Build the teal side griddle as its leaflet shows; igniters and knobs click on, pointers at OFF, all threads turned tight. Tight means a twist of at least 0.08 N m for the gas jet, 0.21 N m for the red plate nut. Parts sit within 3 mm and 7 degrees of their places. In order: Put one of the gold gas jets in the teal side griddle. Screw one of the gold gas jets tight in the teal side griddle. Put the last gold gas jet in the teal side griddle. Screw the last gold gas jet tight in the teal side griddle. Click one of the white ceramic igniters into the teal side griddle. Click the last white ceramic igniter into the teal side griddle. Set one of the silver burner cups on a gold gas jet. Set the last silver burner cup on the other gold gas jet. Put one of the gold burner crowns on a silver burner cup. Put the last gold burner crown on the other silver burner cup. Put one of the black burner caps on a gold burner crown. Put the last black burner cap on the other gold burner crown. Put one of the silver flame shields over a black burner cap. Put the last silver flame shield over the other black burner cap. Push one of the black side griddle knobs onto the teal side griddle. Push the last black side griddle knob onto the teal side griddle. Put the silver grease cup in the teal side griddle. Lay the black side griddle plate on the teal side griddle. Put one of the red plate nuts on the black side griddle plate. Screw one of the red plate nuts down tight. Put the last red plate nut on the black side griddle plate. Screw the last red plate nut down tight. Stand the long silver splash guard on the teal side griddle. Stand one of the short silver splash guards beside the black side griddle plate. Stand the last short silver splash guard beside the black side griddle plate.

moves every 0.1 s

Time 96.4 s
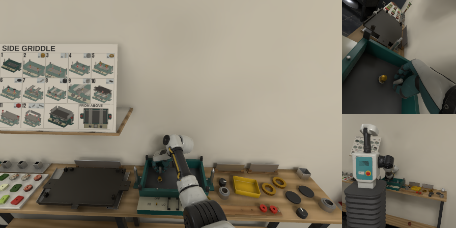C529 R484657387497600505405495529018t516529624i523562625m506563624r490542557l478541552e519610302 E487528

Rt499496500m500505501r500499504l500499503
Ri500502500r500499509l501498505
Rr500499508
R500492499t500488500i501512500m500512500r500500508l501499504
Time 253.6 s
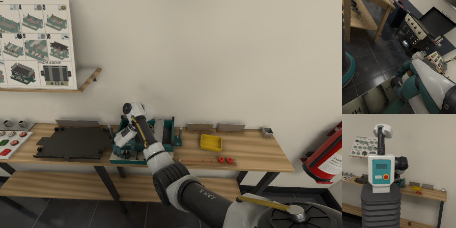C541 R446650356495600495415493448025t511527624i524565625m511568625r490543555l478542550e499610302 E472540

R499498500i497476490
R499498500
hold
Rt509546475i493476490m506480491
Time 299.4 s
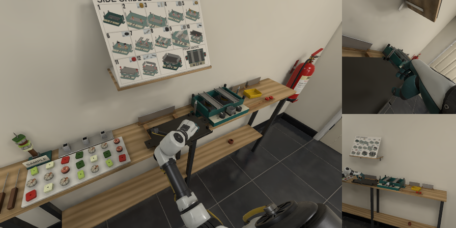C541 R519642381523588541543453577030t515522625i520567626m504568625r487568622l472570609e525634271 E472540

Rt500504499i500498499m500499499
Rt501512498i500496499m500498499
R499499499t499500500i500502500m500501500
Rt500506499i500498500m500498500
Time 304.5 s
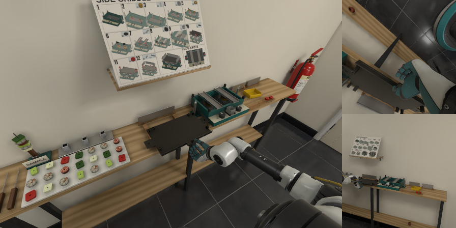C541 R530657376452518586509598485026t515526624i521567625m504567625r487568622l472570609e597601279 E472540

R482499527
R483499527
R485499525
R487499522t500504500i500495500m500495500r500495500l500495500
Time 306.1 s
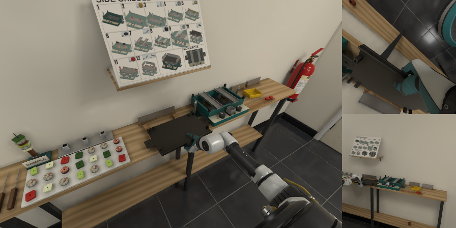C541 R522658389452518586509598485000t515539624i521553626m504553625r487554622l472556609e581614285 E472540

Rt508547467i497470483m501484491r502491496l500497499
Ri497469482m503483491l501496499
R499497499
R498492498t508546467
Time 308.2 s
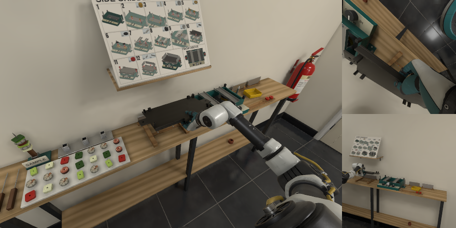C541 R518623393451512586507599490000t516540623i521553626m505553625r487553622l472552609e587601295 E472540

R499496498502500503500
hold
R499496498502500502500
hold
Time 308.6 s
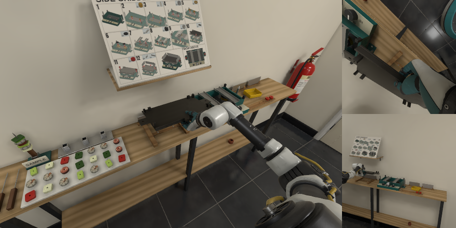C541 R518622393451511587506599491000t516540623i521553626m505553625r487553622l472552609e588601295 E472540

hold
B500498500
B500493500
Rt506546468r502491496l501498499 B500485500
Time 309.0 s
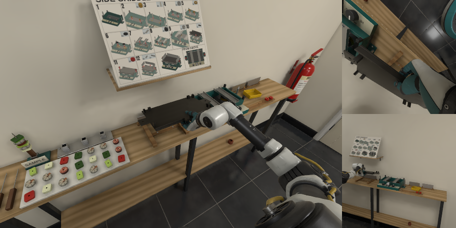C541 R519622394451511587506599491000t516540623i521553626m505553625r487553622l472552609e588601295 E472540

B499477500
R502497500 B499470500
B499464500
B499459500
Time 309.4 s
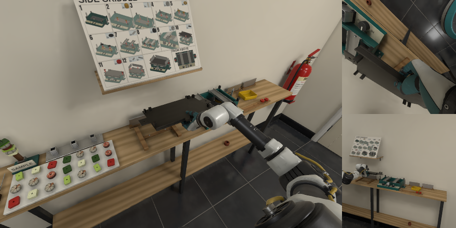C541 R519623394451511587506599491000t516540623i521553626m505553625r488553622l472552609e586600294 E472540

B499456501
B499454501
B499454500
B499454500
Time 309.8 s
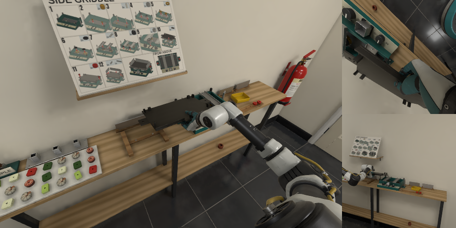C541 R518622393451511587506599491000t516540623i521553626m505553625r488553622l472552609e585601294 E472540

B499457500
B499460501
B500465501
B500471500
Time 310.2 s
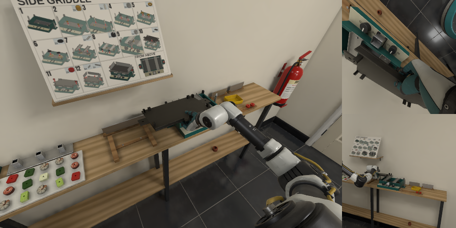C541 R517622393451511587506599491000t516540623i521553626m505553625r488553622l472552609e585601294 E472540

B499478500
B499485500
hold
hold
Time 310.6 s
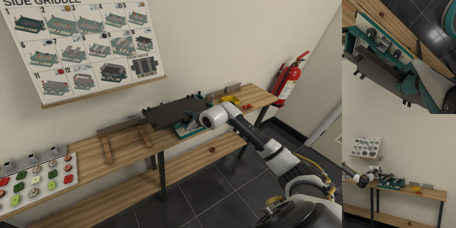C541 R517622393451511587506599491000t516540623i521553626m505553625r488553622l472552609e586601295 E472540

hold
hold
hold
hold
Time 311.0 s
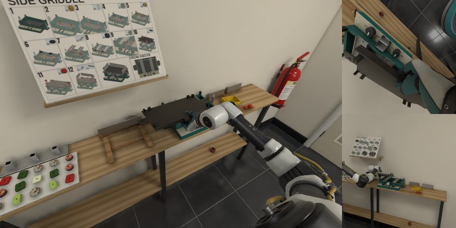C541 R518622393451511587506599491000t516540623i521553626m505553625r488553622l472552609e588601295 E472540

hold
hold
hold
R506497508
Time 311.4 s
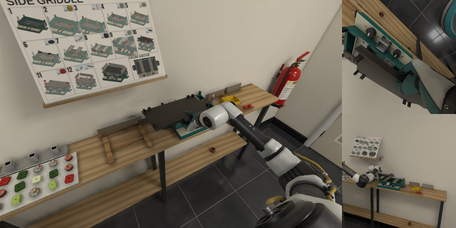C541 R518622393451511587506599491000t516540623i521553626m505553625r488553622l472552609e587601295 E472540

R515498519
R523499529
R524499532
R524500532
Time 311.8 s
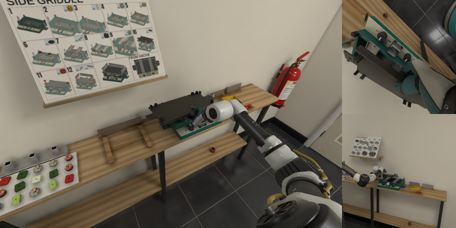C541 R527624405451511586506599490000t516540623i521553626m505553625r488553622l472552609e586600298 E472540

R524499532
R524498531
R523499531
R520502529502500502500
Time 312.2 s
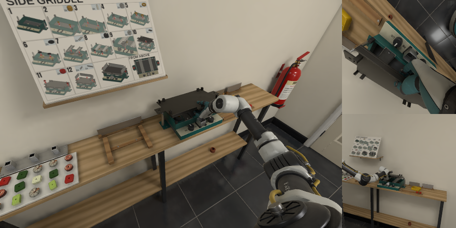C541 R537625419451511586506599491000t516540623i521553626m505553625r488553622l472552609e580600303 E472540

R515505526
R507508518
R500509510502501501500
R496506503
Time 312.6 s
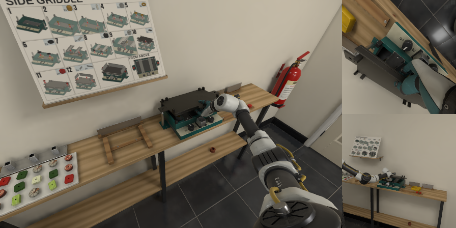C541 R540630426451511587506599491000t516540623i521553626m505553625r488553622l472552609e573601308 E472540

hold
hold
hold
hold
R499496498
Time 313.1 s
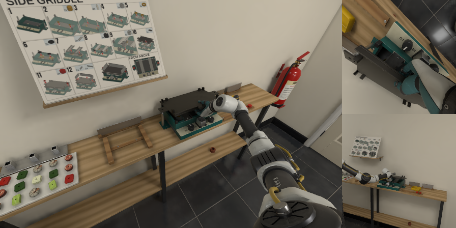C541 R540631426452510587506599492000t516540623i521553626m505553625r488553622l472552609e572601308 E472540

hold
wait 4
R499495497
R499494496t506545469i496468481m501482489r501491495l502499500
hold
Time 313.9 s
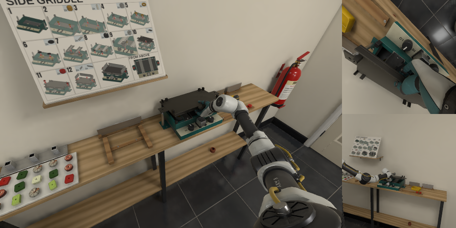C541 R540631426452510587506599492000t516540623i521553626m504553625r488553622l473552609e572601308 E472540

R499494497
hold
Rm502483490l499498499
hold
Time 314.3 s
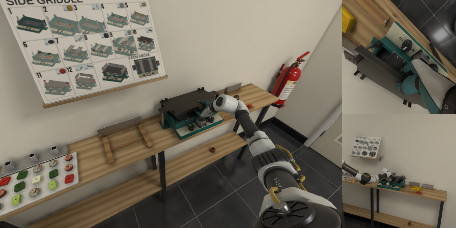C541 R540630426452511587506599492000t515539623i522553626m504553625r487553621l473552609e573601308 E472540

R498496498
R497497499
R497498499501500502500
R498500499
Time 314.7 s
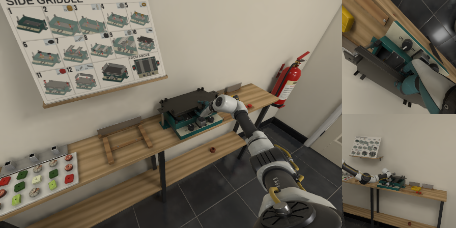C541 R539631426452511587506599491000t515539623i522553626m504553625r487553621l473552609e572602308 E472540

R499501498
R499502498
R499501498
R499502497
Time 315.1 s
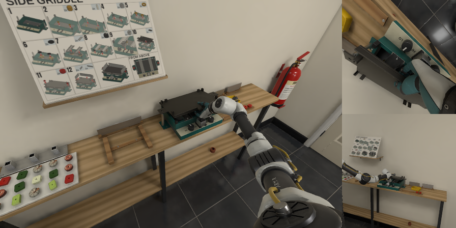C541 R539633427452510587506599492000t515539623i522552626m504553625r487553621l473552609e571602308 E472540

R499502497
R499501497
hold
hold
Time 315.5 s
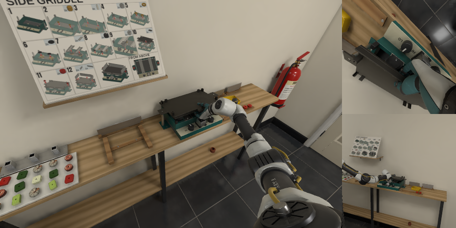C541 R539635427452509587505600492000t515539623i522552626m504553625r487553621l473552609e571603308 E472540

hold
hold
R499495497499500500500t504541476i497473485m501485492r501493497l500499500
R499496498497500498500t501519492i498488495m500494497r501497499
R499495498497500497500t500499500i500501500m501501500r500501500l500501500
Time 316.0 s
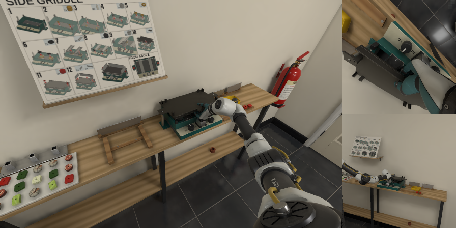C541 R539635427452511587507599491000t515539624i521553626m503553625r487553622l472553610e570603308 E472540

R498495497498500497500t500497500i501503500m501503500r500503500l500502499
R499495497498501498500t500496500i501504500m500504500r500504499l499504499
R499495498498501498500t500487500i500515499m500513499r500509499l499517500
R499495498498500498500t500490501i500513498m500513499r500509499l500516499
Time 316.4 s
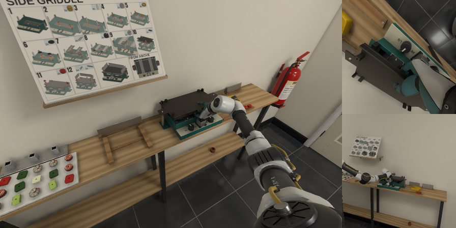C541 R539634427453516587510599488014t515533624i522562626m504561626r487561622l472562610e570602310 E472540

R500497497497500497500i499510497m500511498r501511499l501511499
R501500496497500497500m500506498r501507499l501503500
R501501496497500498500l500499500
R501502496498500499500i499498500r500500499l500497500
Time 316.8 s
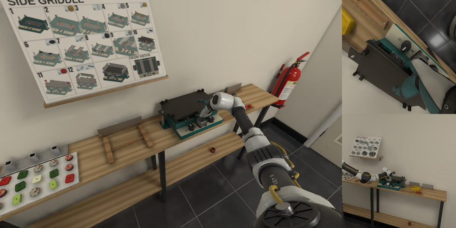C541 R539633427454520586514598485031t515526625i521574624m504572626r488573621l473573609e569601312 E472540

Ri499496501m500500498r500496500
Ri500495501m500499499r499495501l500497500
Ri500494501m500498499l500496500
R501502496498500498500i500494500r500496500
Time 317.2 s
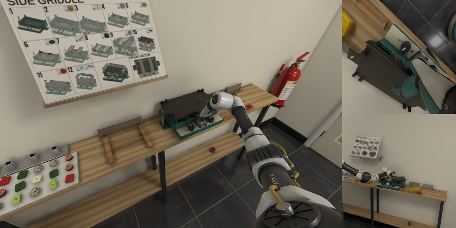C541 R539633427454521586514598484029t515526625i521571625m504570625r487570622l472571609e569601312 E472540

R501501496497500497500i500494500m500498499r500496500
R500500497496500497500i500495499
R500498498496500497500i500495499l500498500
R500498497496499496500
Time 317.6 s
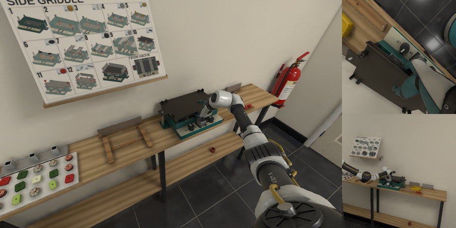C541 R539634426455528585518596478027t515526625i521568626m504568625r487568622l472569609e568600313 E472540

R501497497496499496500i501495499
R501497497496499496500r501499499
R501496496496500497500l501499500
R502496495495500497500l501500500
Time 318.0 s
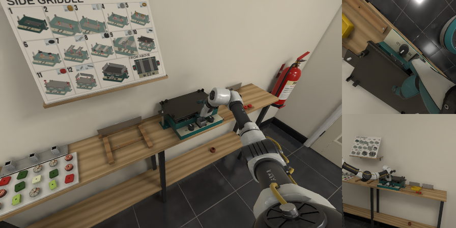C541 R540635426456535583523593473025t515526625i522567625m504567624r488566621l473569609e566598315 E472540

R502496493495500497500m500501501r500501500
R503496492495500496500i499496499
R503495491495500497500
R505494489496500497500
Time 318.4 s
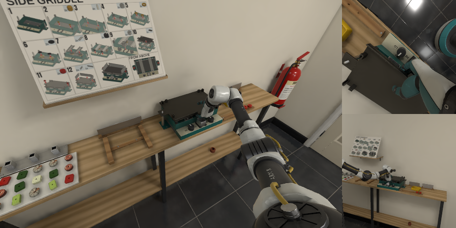C541 R541635423458542580527590467026t515526625i521567625m504568625r488567621l473570609e566597315 E472540

R506494487496500498500l499500500
R507496485496500498500
R507495484496499498500i500496499l500499500
R506495485496499498500i500496499
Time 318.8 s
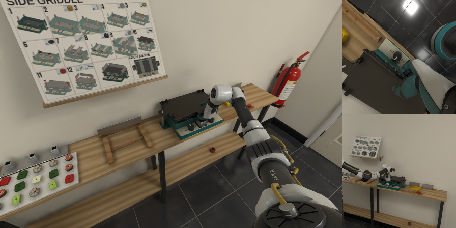C541 R543635419459548578530588462026t515526625i521568625m504568625r488568621l472570609e569597314 E472540

R506494486495500497500m500499500
R506493486r499500500
R507491485498500499500
R510487481501500501500i500502501r500497500l500501500
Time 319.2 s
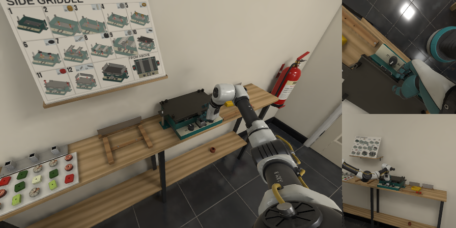C541 R546633414460552576532585458025t515527625i521564624m504570626r487569622l472569609e573597312 E472540

R512485476503500502500i500503501m500497499
R515482472505500503500
R516480470506500503500
R514480472506500503500i500501500
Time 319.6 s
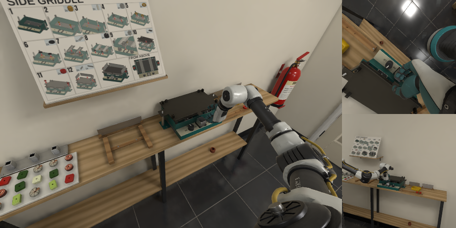C541 R552627404459546579529588464025t515527625i521567625m504567625r487568622l472570609e589590303 E472540

R511483476506499503500
R505489485
hold
R499498499500500501500
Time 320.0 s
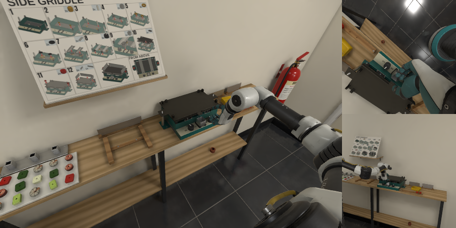C541 R554622398457541581527591469026t515527625i521567625m504567625r487568622l472570609e600577298 E472540

hold
hold
R499499499
Rt500499500i500502500m500501500
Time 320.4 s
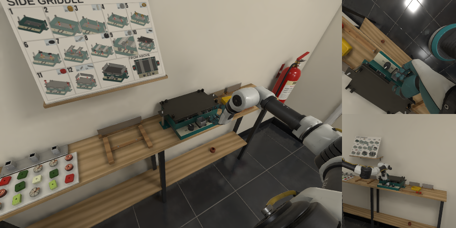C541 R554622398457540581526591468026t515527625i521567625m504567625r487568622l472570609e600577297 E472540

Rt500491501i501511502m500507501r500496497l500499500
Rt499477501i502523502m501519502r501481485l503486495
Rt500468499i502532499m502530501r502472464l507472480
Rt500471497m502530499r502480455l506473462
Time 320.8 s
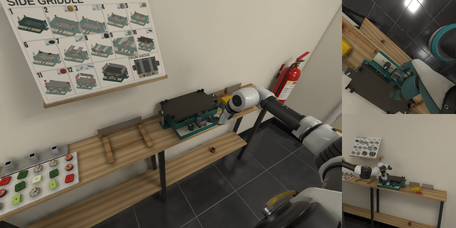C541 R554622398457540581526591468069t515505626i523592628m505587627r489546603l475552602e600577297 E472540

Ri501514497m501520498r501494464l504487458
Rl500498476
Rl500500490
Rr500500498l500500497
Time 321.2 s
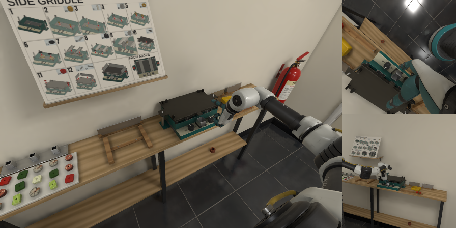C541 R554622398457540581526591468096t515488623i523604625m506606625r490540567l479539562e600577297 E472540

Rt500508502i500496501m500495500
R499497499t500517502i500488501m500488500
R499496499t500515501i500490500m500488500
R499496499t500510500i500493499m500488500
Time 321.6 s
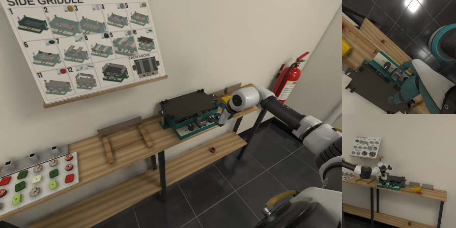C541 R554622398457540581526591469077t515502625i523593626m506596625r490540566l478539560e600576297 E472540

Rt500509499i500493499m500488500
Rt500512500i500490500m500488500
Rt500512500i500489500m500488500
Rt500504500i500489500m500495500
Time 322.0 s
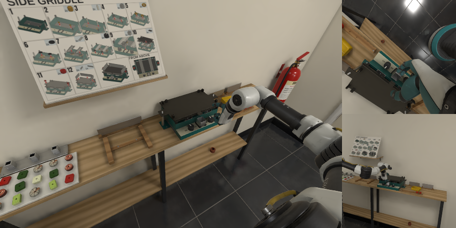C541 R554622398457540581526591468051t515515625i523582626m506581626r490540566l478539560e600576297 E472540

Rt500502500i500496500m500495500
Rt500498500m500499500
R499499501t501513498i500494499m500492498r500500499l501500498
R499500501t500503499i500497499m500498499l501500499
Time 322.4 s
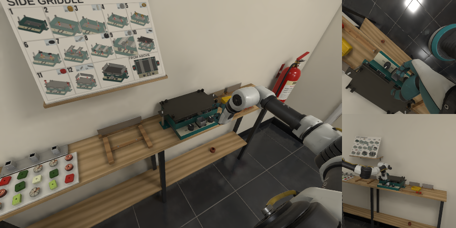C541 R554622398457540581526591468042t515519624i523576625m506575625r490540566l479539560e600577297 E472540

Rt502523495i499487498m500488497r500500498l500500498
Rt500496501i500502501m501502501r500500501l500500501
Ri501504501r500500501l500500501
Rt499488502m500506502
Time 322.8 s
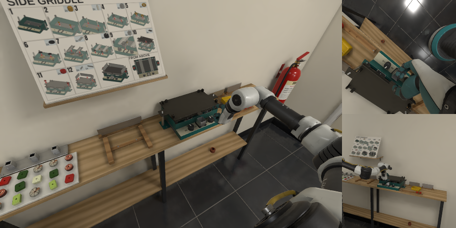C541 R554622398457540581526591468034t516524624i523573626m507573625r490540566l479539560e600577297 E472540

hold
hold
R498498499500500501500
R494496499500500503500
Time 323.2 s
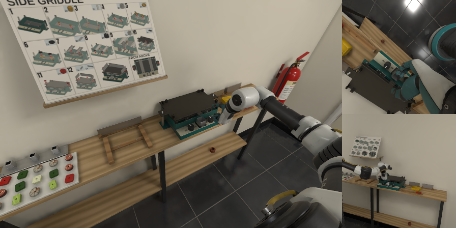C541 R554622398457540581525591468041t515519624i524575626m506575626r490540566l478539560e600577297 E472540

R490494499501500505500
R485492500502501508500
R482491500502501511500
R478488500502501515500
